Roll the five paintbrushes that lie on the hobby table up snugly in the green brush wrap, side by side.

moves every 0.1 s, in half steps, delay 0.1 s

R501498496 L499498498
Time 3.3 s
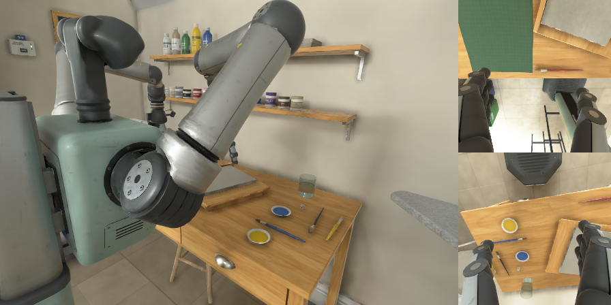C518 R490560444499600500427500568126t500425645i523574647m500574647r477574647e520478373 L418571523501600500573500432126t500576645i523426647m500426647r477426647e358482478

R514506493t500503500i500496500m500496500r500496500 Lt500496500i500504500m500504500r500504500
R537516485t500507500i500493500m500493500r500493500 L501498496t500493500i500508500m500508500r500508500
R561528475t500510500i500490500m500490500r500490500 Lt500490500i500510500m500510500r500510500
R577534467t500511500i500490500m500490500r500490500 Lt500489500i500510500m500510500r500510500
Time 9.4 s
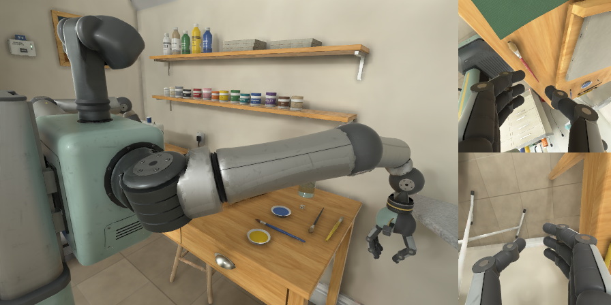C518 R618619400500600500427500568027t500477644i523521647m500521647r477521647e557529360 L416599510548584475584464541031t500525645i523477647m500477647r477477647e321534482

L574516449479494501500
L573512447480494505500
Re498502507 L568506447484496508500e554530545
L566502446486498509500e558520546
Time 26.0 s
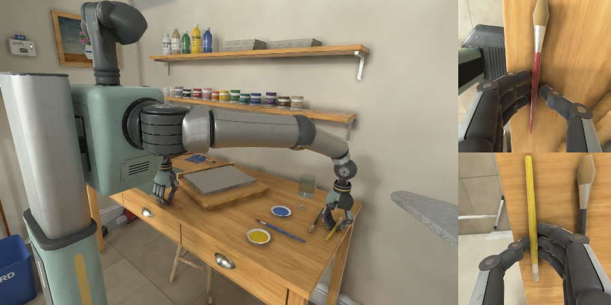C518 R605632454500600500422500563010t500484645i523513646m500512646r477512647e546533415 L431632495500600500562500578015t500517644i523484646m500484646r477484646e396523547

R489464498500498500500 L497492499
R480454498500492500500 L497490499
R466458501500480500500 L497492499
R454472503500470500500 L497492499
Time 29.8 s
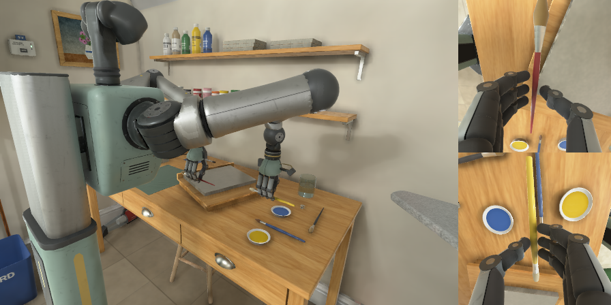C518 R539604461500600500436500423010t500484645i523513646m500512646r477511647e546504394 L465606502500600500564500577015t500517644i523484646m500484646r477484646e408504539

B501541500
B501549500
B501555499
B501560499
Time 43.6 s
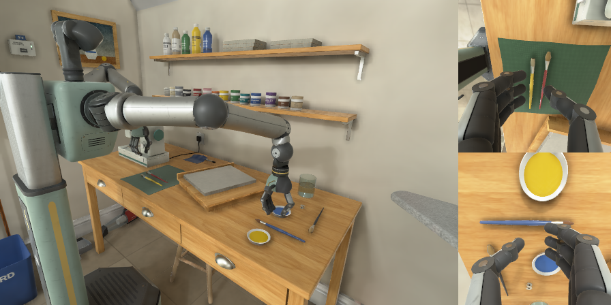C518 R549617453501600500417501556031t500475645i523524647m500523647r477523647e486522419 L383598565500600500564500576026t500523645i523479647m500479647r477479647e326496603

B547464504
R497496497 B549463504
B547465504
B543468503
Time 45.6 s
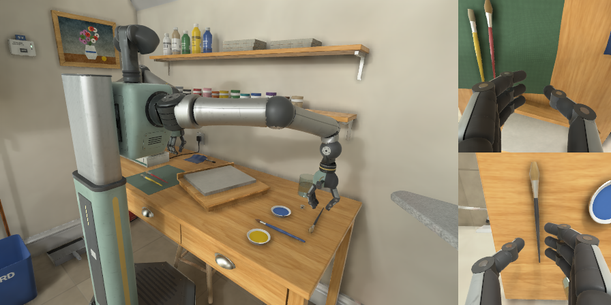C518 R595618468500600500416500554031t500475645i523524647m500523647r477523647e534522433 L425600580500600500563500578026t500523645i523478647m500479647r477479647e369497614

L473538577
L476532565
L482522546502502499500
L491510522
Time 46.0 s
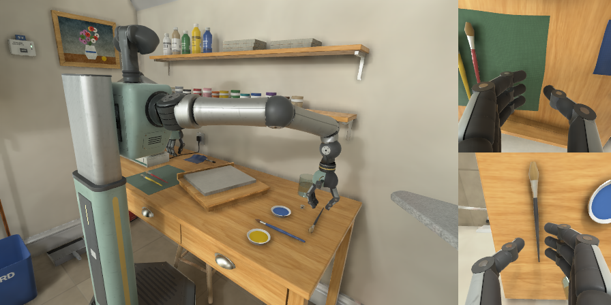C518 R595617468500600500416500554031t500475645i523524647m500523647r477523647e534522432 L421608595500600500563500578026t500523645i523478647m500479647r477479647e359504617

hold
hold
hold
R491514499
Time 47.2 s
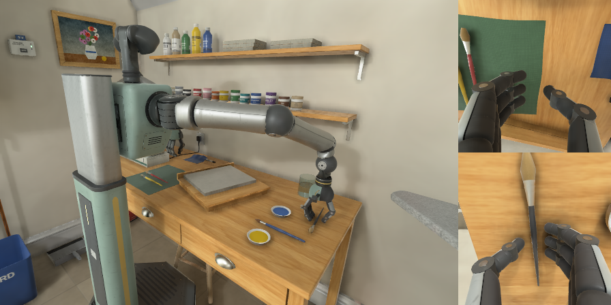C518 R593632468500600500416500555030t500475645i523524647m500523647r477523647e535529433 L420609596500600500564500577026t500523645i523478647m500479647r477479647e357505617

Rr500501500 L498500501
R499506498t500504500i500497500m500497500r500497500
Rt500505500i500495500m500495500r500495500
hold
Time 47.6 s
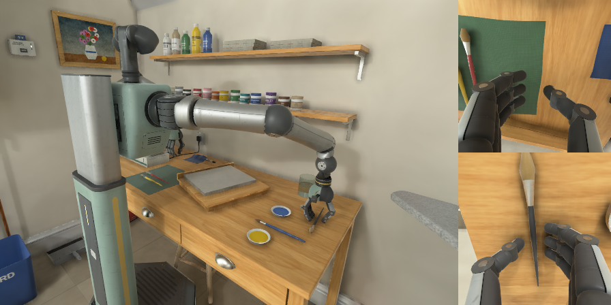C518 R593632468500600501416500555030t500475645i523523646m500523646r477522646e535529433 L420609596500600500564500577026t500523645i523478647m500479647r477479647e358505617

Rt500505500i500495500m500495500r500495500
Rt500506500i500495500m500495500r500495500
hold
Ri500495500m500495500r500495500
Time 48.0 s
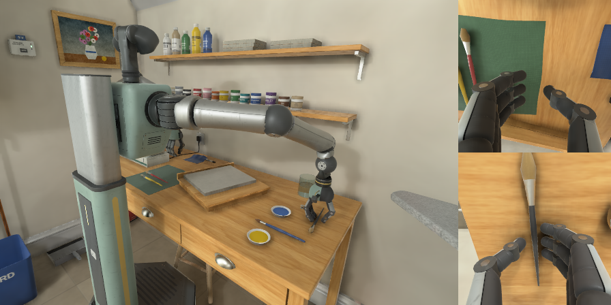C518 R593632468501600500417501555021t500478645i523517646m500517646r477516646e535529433 L420609596500600500564500577026t500523645i523478647m500479647r477479647e358505617

Rt500506499i500495500m500495500r500495500
Rt500506499i500495500m500495500r500495500
Ri500495500m500495500r500495500
Rt500501499i500499500m500498500r500499500
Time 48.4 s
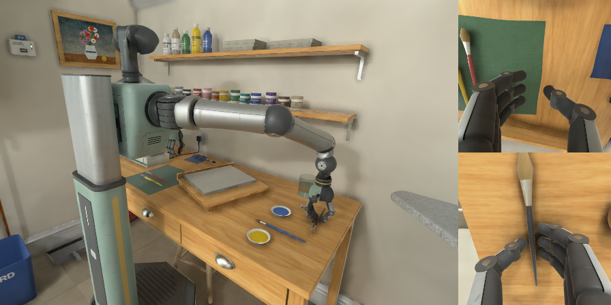C518 R593632468501600500417501555015t500479645i523512647m500512647r477512647e535529433 L420609596500600500564500577026t500523645i523478647m500479647r477479647e358505617

Rt500505498i500499499
Rt500508497i500498499m500498499r500498499
Rt500511497i500497499m500497499r500497499
hold
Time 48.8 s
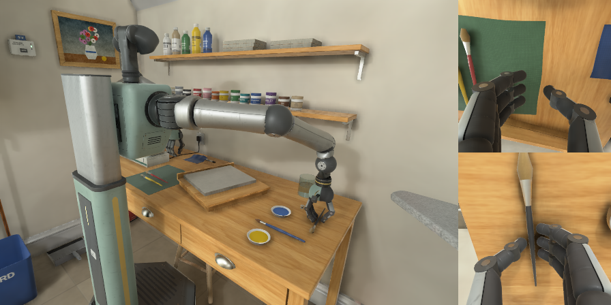C518 R593632468500600500417500555014t500479645i523512646m500511646r477511646e535529433 L420609596500600500564500577026t500523645i523478647m500479647r477479647e358505617

Rm500497499r500497499
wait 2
R497502499 L508502506501500497500e508498499
R497498499 L517504513503500497500e513496500
R497492499 L520504516503500497500
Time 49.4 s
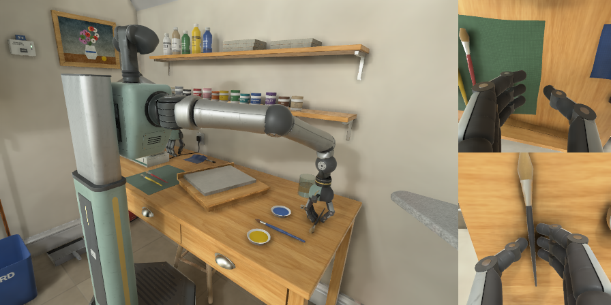C518 R593632468500600500416500555014t500480645i523512646m500511646r477511646e535529434 L421609597501600501563499577026t500523645i523478647m500479647r477479647e358505617

R496484499 L520504516503500497500
R491464503500498500500i500495498m500496498r500496498 L524504521506500494500
R480452509500492500500 L530506526508498493500
R460458524500482500500 L533506529508498493500
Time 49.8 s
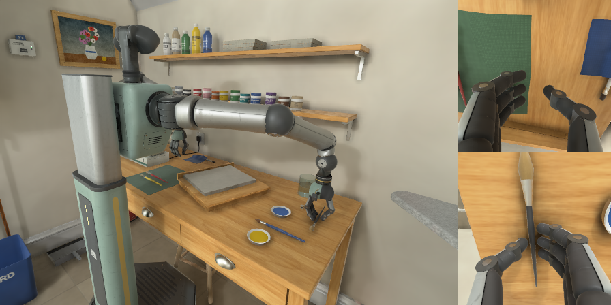C518 R592629468500600500416500554014t500480645i523512647m500512647r477512647e534528432 L427610601503600504563495577026t500523645i523478647m500479647r477479647e361505618

R443472538500470500500 L532508527508500493500
R435480545500466500500 L533508529506500494500
R431484547500466500500 L536508530506500494500
R429484546498464501500 L536508530506500494500e528500497
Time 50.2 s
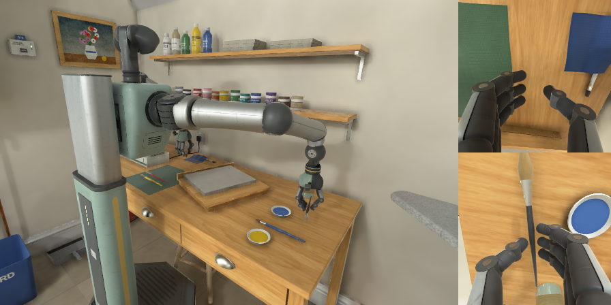C518 R582622475501600500407500537014t500480645i523512647m500512646r477512646e532526426 L435612608508599509562488577026t500523645i523478647m500479647r477479647e365507618

R430484547501464502500 L535508528506500494500e528502497
R430484547501464502500 L535506528508500493500
R431484545501466502500 L535506528508500493500
R431484547500466500500e506488517 L536506530506500494500
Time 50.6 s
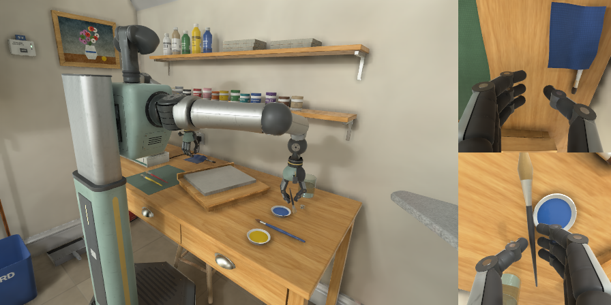C518 R567619486500600500401500510014t500480645i523512647m500512646r477512646e531526425 L443614614512598514562481576026t500523645i523478647m500479647r477479647e371507617

R431486547500466500500e509488520 L533508529506498494500
R431486547501466502500e510486528 L533508529508498493500
R429488546499464503500e513490532 L535508528509500495500
R431486547500464500500e512490536 L535506528507500496500
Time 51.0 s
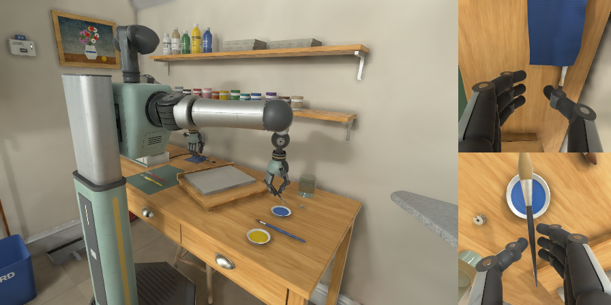C518 R552616496500600500401500484014t500480645i523512647m500512646r477512646e533524429 L451616621516597520560475576026t500523645i523478647m500479647r477479647e376509617

R429488546501466502500e512486540 L536508530506500494500
R429486546501466502500 L533508529508500493500
R431484547500464500500 L532506527508500493500
R431484547500464500500 L532506527508500493500
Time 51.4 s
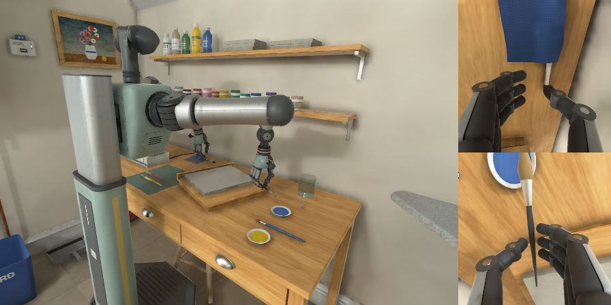C518 R537614506500600500409500458014t500480645i523512647m500512646r477512646e535521437 L460618628520595525559468574026t500523645i523478647m500479647r477479647e381512616

R431486545501466502500e509474558 L532506525506498494500
R431486545501466502500e506464566 L526504521504498494500
R433484546500466500500e504468573 L518502517504500494500
R441488537500470500500 L513504514505500496500
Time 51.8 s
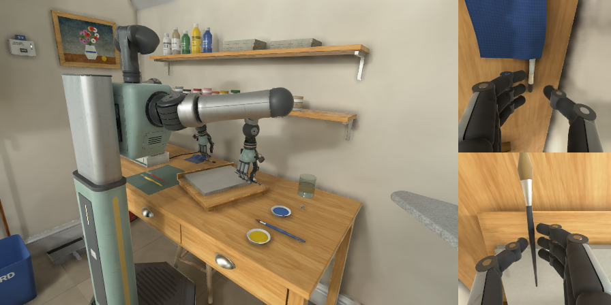C518 R522611517500600500424500435014t500480645i523512647m500512646r477512646e537515449 L467619634524593529557462573026t500523645i523478647m500479647r477479647e385514616

R453490531500476500500 L513502513503500497500
R474494515501486502500 L508500506
R491496505 L503498501502500499500
hold
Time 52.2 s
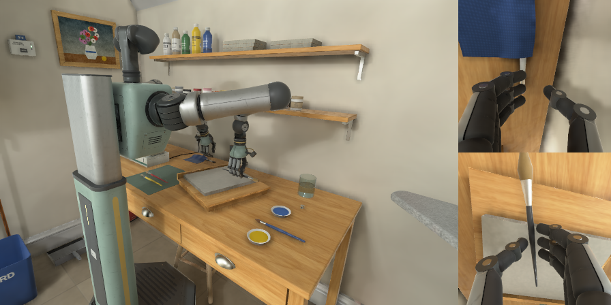C518 R512609523500600500437500423014t500480645i523512647m500512646r477512646e537513460 L470620636526592531556460572026t500523645i523478647m500479647r477479647e387516615

R499498498
hold
hold
hold
R499500498
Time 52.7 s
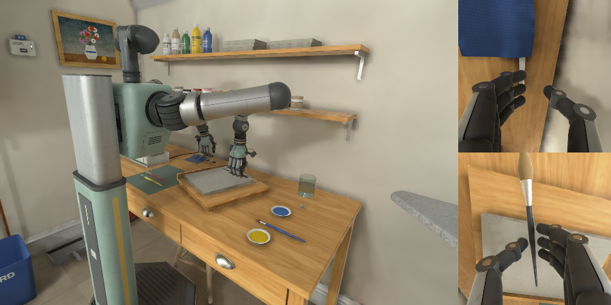C518 R512609523500600500437500423014t500480645i523512647m500512646r477512646e537513459 L470620636525591532556459572026t500523645i523478647m500479647r477479647e387516615

hold
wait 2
R497496499 L497498499
hold
Re499502504 Le501504497
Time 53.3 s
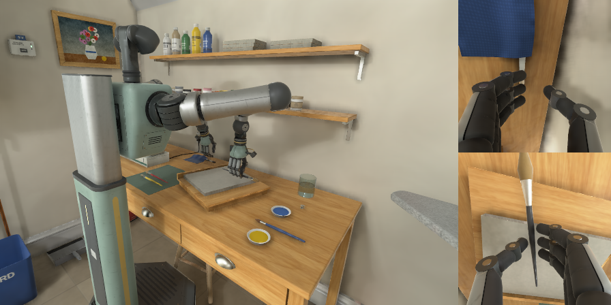C518 R512609523500600500437500423014t500480645i523512647m500512646r477512646e537513459 L470620636525591532556459572026t500523645i523478647m500479647r477479647e387516615

Re499506503 Le499506498
Re498510501 Le497508499
R498496501e497512499 Le497510499
Re497514499 Le497512499
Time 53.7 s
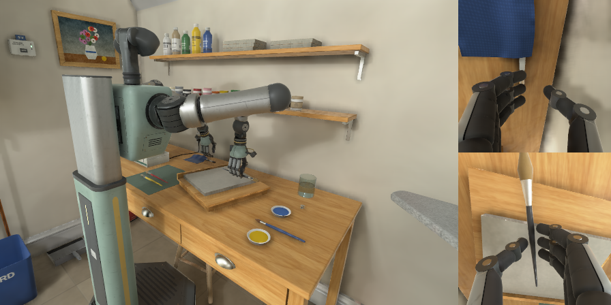C518 R512609523500600500437500423014t500480645i523512647m500512646r477512646e537514459 L470620636526591532556459572026t500523645i523478647m500479647r477479647e387516615

Re497516499 Le495514498
Re496516499 Le495516498
Re495520498 L497496499e495518498
Re495522498 Le494516496
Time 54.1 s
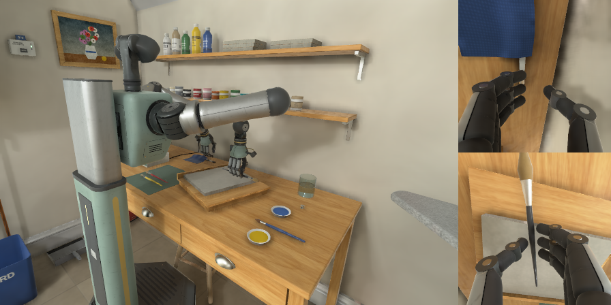C518 R512609523500600500437500423014t500480645i523512647m500512646r477512646e536517457 L470620636526591532556459572026t500523645i523478647m500479647r477479647e385519615

Re495522498 Le496518495
Re495522498 Le496520495
Re496524499 L500498500e496522495
Re496524499 Le496522495
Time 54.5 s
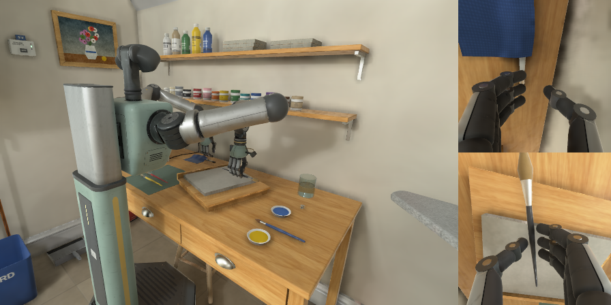C518 R512609523500600500437500423014t500480645i523512647m500512646r477512646e535522456 L470619636526591532556459572026t500523645i523478647m500479647r477479647e384523614

Re494518500 Le496520495
Re492512501 Le496520495
Re489506499 Le496520495
R498498501e487506500 Le496520495
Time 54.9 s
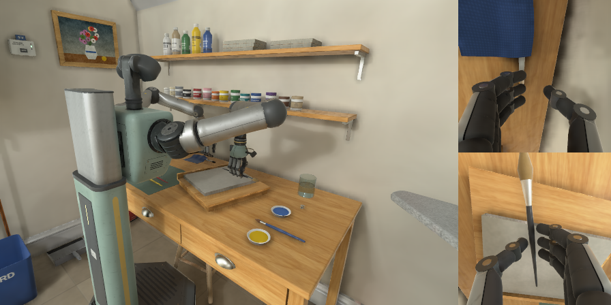C518 R512609523500600500437500423014t500480645i523512647m500512646r477512646e534526454 L470619636526591532556459572026t500523645i523478647m500479647r477479647e382527613

Re487508500 L498498501e497520492
Re487510498 Le497522492
Re486510496 Le497524492
Re484510497 Le497524492
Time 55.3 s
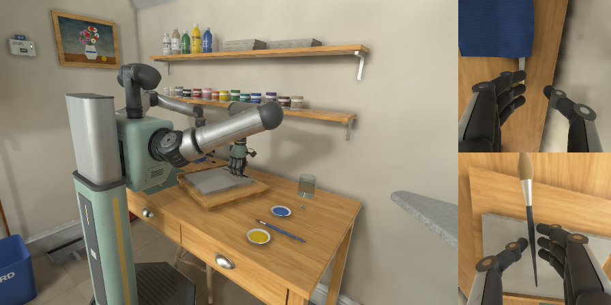C518 R512609523500600500437500422014t500480645i523512647m500512646r477512646e531528453 L470619636526591532556459572026t500523645i523478647m500479647r477479647e381531612

Re485512499 L498498501e497524492
Re487512498 Le500522494
Re489508499 Le500516494
Re490504501 L499500498e501512496
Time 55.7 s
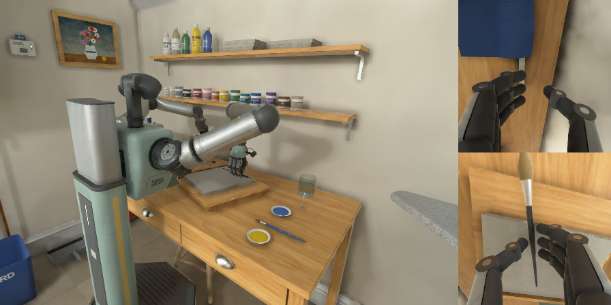C518 R512609523500600500437500422014t500480645i523512647m500512646r477512646e528531452 L470619636526591532556459572026t500523645i523478647m500479647r477479647e380536610

Re492504503 Le501512497
Rt500508498i500494498r500496499e494504502 Le501510497
R497500499
hold
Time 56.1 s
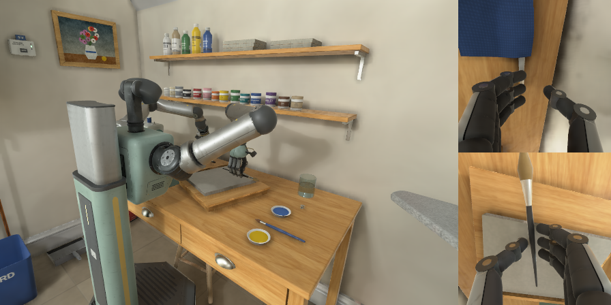C518 R512609523500600500437500422014t500480645i523512647m500512646r477512646e526531451 L470619636526591532556459572026t500523645i523478647m500479647r477479647e380538609

hold
hold
L499518496492500507500
L499534496482500515500
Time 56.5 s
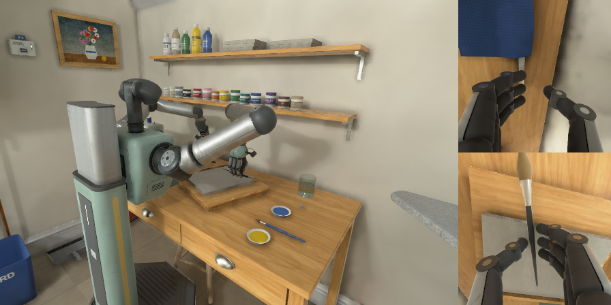C518 R512609523500600500437500422014t500480645i523511646m500512646r477512647e526531451 L470620636525592531556460572026t500523645i523478647m500479647r477479647e380538609

R500500500 L501538497479500518500
L502534499479500518500
L500526500477500519500
L498522501477500519500
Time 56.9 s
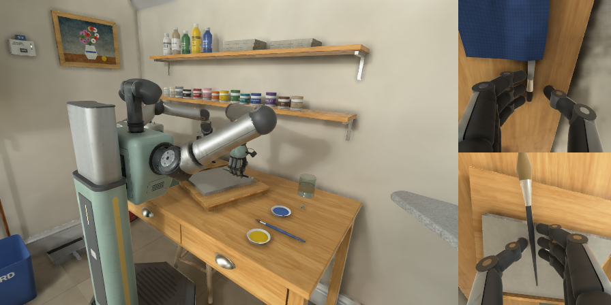C518 R512609523500600500437500422014t500480645i523511646m500512646r477512647e526532451 L471628636512598515561481577026t500523645i523478647m500479647r477479647e389542608

L499518503480500515500
L501514502484500514500
L500514500490500508500
L499514498
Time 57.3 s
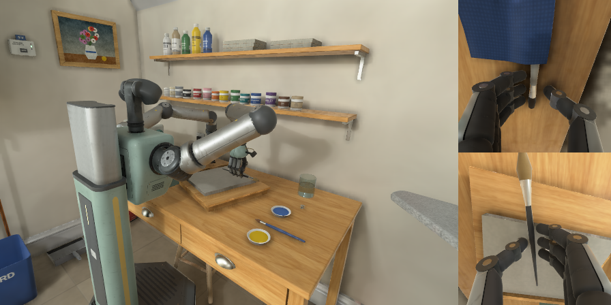C518 R512609523500600500437500422014t500480645i523511646m500512646r477512647e526532451 L471632636501600500562499579026t500523645i523479646m500479646r477479646e403547603

L497516497
hold
L497516499
Lr500499501
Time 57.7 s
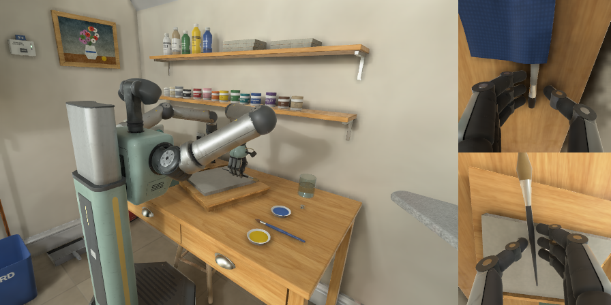C518 R512609523500600500437500422014t500480645i523511646m500512646r477512647e526532451 L471632636501600500562499579026t500523645i523479646m500479646r477479646e404548603

Lm500499501
L497512499r500499501
L497508499t500499501i500501501m500501501r500501501
Lt500496500i500504500m500504500r500504500
Lt500495500i500505500m500505500r500505500
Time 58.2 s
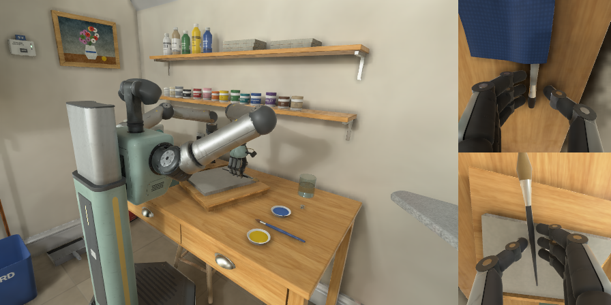C518 R512609523500600500437500422014t500480645i523511646m500512646r477512647e526532451 L471632636501600500562500579026t500523645i523479646m500479647r477479647e404548603

Lt500495500i500505500m500506500r500506500
Lt500495500i500505500m500505500r500505500
L495508498t500495500i500505500m500505500r500505500
Lt500494500i500505500m500505500r500505500
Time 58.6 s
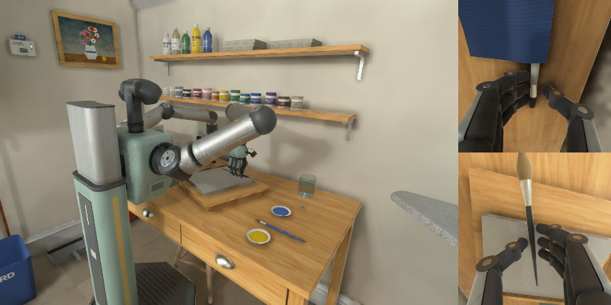C518 R512609523500600500437500422014t500480645i523511646m500512646r477512647e526532451 L471632636501600500562499579018t500520645i523484647m500484647r477484647e404548603

Li500505500m500505500r500505500
Lt500494500i500505500m500505500r500505500
L494508496499500503500t500498500i500506500m500506500r500505500
Lt500497499i500501500m500501500r500501500
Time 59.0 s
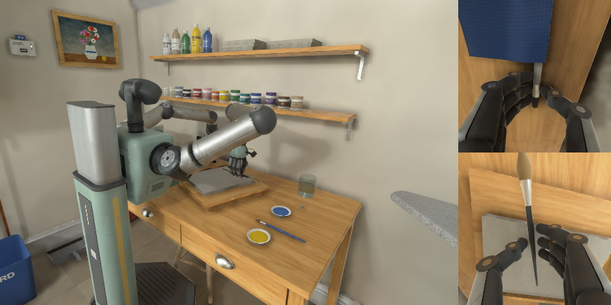C518 R512609523500600500437500422014t500480645i523511646m500512646r477512647e526532451 L471632636501600501562499579012t500518646i523488647m500489647r477489647e404547603

Lt500494498i500502499m500502499r500501499
L495510498t500491496i500502498m500502498r500502498
Lt500491497
Lm500503499r500503499
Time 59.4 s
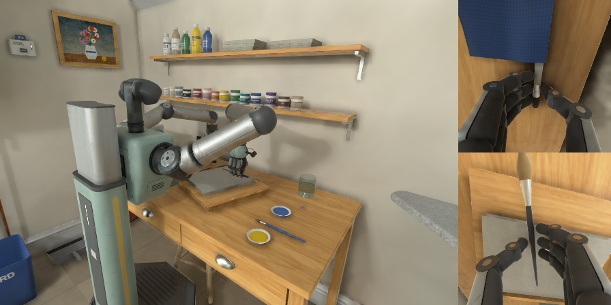C518 R512609523500600500437500422014t500480645i523511646m500512646r477512647e526532451 L471632636501600501562499579010t500518645i523490647m500490647r477490647e404547602

Li500503499
hold
hold
L502504495498506501500
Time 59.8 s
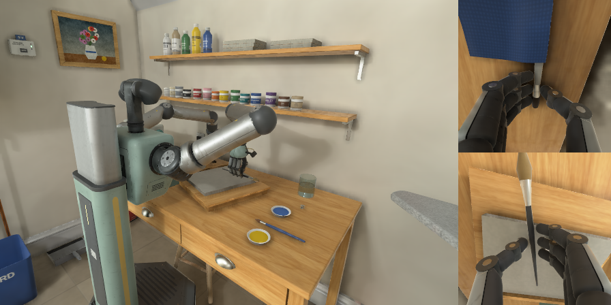C518 R512609523500600500437500422014t500480645i523511646m500512646r477512647e526532451 L471632636501600500562499579010t500518645i523489647m500490647r477490647e404548602

L512502492498512501500
L520500489500512500500
L520500489500512500500
L518500492500514500500
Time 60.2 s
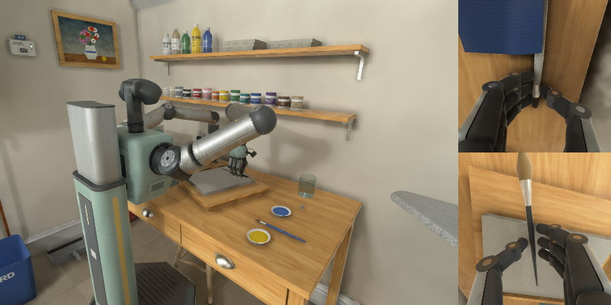C518 R512609523500600500437500422014t500480645i523511646m500512646r477512647e526532451 L474632634500600500567500574010t500517645i523489647m500490647r477490647e407548600

L517500494500514500500
L518500492500512500500
L516500492502510499500
L509500495500506500500
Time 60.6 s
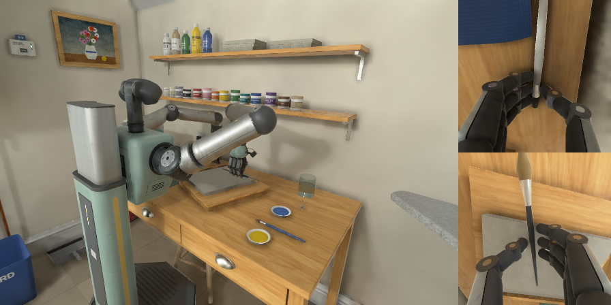C518 R512609523500600500437500422014t500480645i523511646m500512646r477512647e526532451 L479632633500600500574500567010t500517645i523489647m500490647r477490647e413549597

hold
hold
hold
L493496498509500495500
